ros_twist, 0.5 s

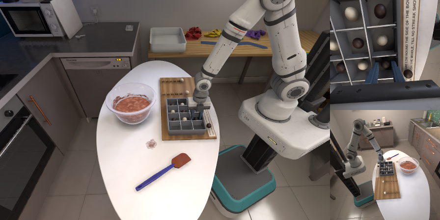R 392 -179 51, -1 0 -100, -92 40 1, 31. Base. Camera 818 307 688, -32 -65 -69, -90 44 1

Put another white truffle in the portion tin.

twist: {linear: {x: -0.049, y: -0.136, z: 0.075}, angular: {x: 0.01, y: 0.01, z: 0.47}}
gripper: {position: 0.035}
cmd_vel: {linear: {x: 0.000, y: 0.000}, angular: {z: 0.000}}
